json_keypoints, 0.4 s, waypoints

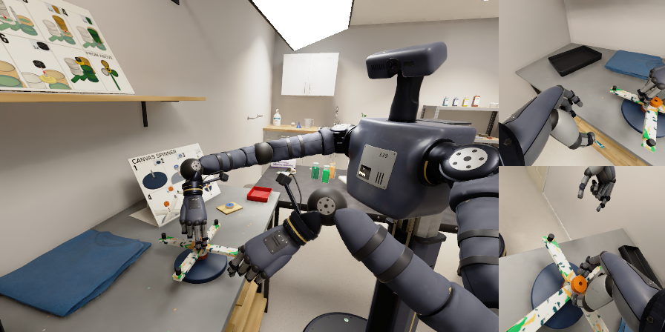R 653 -79 90, 0 -1 -100, 3 100 -1, 39, tips 15 20 124, 24 73 125, 7 74 126, -10 40 61, -22 39 56. L 569 141 156, 17 -47 -86, -94 -35 0, 39, tips 15 -10 124, 15 -83 126, 6 -44 74, -10 -40 66, -22 -39 60. Camera 694 555 512, -28 -92 -28, -96 28 2
{"right": {"points": [653.0, -77.7, 210.3, 652.0, -108.8, 90.7, 653.8, -49.8, 89.9], "thumb": [15.3, 19.9, 124.3], "index": [23.7, 73.4, 125.2], "middle": [6.8, 74.5, 125.7], "ring": [-10.0, 40.2, 61.4], "little": [-21.8, 39.1, 55.5]}, "left": {"points": [548.6, 198.3, 259.3, 541.9, 131.3, 155.7, 596.8, 151.6, 155.6], "thumb": [15.2, -9.8, 124.0], "index": [15.3, -83.1, 125.6], "middle": [6.0, -43.6, 74.2], "ring": [-9.9, -40.1, 66.3], "little": [-21.6, -39.2, 59.8]}}

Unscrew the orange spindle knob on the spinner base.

{"right": {"points": [651.6, -79.4, 210.9, 633.0, -102.6, 91.0, 669.9, -56.7, 90.8], "thumb": [15.4, 19.6, 124.3], "index": [23.7, 73.6, 125.2], "middle": [6.9, 74.5, 125.7], "ring": [-9.9, 40.2, 64.8], "little": [-20.8, 39.0, 58.9]}, "left": {"points": [548.0, 197.1, 259.9, 541.4, 130.3, 156.2, 596.2, 150.5, 156.1], "index": [15.4, -83.4, 125.7], "middle": [6.0, -43.6, 73.6], "ring": [-9.8, -40.2, 66.7], "little": [-21.4, -38.8, 59.2]}}
